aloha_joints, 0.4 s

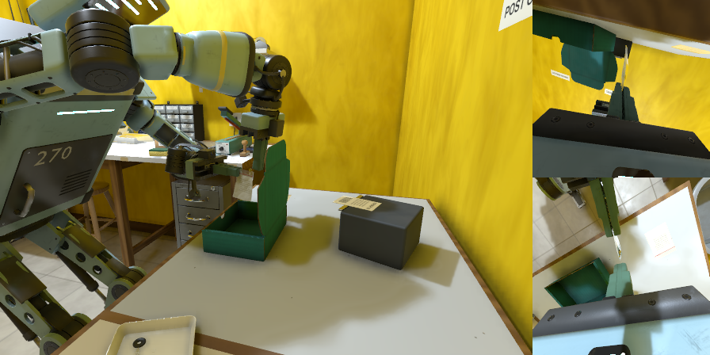R joints 141 -7 -112 47 127 -88 68, 591 46 875, -15 6 -99, 33 94 1, 0. L joints 71 38 -69 132 -33 -62 74, 528 68 849, 94 -34 -1, 34 94 0, 2. Torso joints 281. Base. Camera 763 -614 1028, -22 94 -26, 97 22 0
[1.242, 0.661, -1.197, 2.299, -0.571, -1.075, 1.286, 0.01, 2.459, -0.125, -1.950, 0.813, 2.210, -1.528, 1.187, 0.00, 0.281, 0.000, 0.000, 0.000]

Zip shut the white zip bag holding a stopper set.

[1.241, 0.661, -1.197, 2.299, -0.572, -1.074, 1.287, 0.00, 2.436, -0.126, -1.996, 0.835, 2.228, -1.477, 1.183, 0.00, 0.281, 0.000, 0.000, 0.000]
